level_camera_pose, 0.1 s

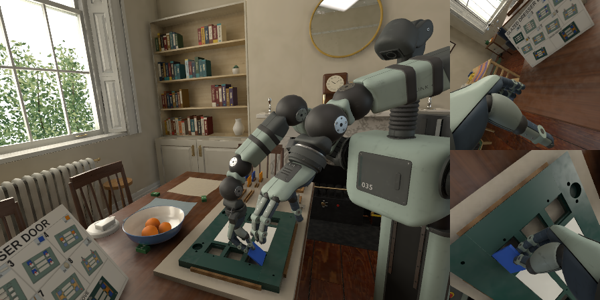R 54 462 641, 66 72 -19, -63 68 38, 0, tips 12 35 104, 20 45 106, 5 46 105, -8 36 47. L 85 236 392, 0 100 0, 90 0 44, 81, tips 13 10 103, 18 -89 104, 3 -89 105, -11 -90 102. Base. Camera 539, -1 23 97, 100 6 0
R513616410566572481437568538000t500500500i500500500m500500500r500500500 L521559348500600500590500544081t500500500i500500500m500500500r500500500 B500500500

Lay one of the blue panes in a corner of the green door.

R514617411564573476435568533000t501505498i499497499m499497499
